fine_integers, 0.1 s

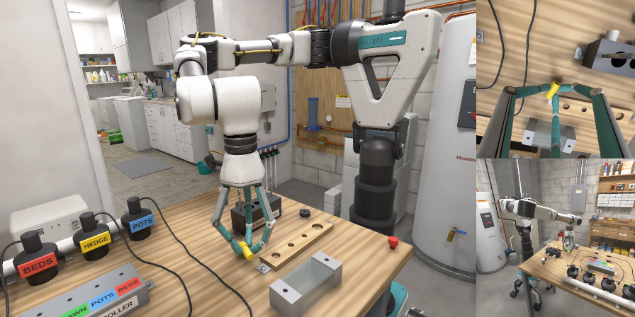R 541 -55 31, 0 0 -100, -93 37 0, 16, tips 0 -17 199, 11 7 198, -11 6 198. Base. Camera 858 274 365, -65 -70 -30, -71 70 -7
54094,-5532,3092,-17561,25994,37,1558,0,-1742,19911,1094,690,19790,-1052,619,19762,0,0,0

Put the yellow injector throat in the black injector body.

54084,-6730,3452,-23494,20862,-48,66,0,-810,19621,1036,-46,19638,-1159,157,19705,-7,24,1
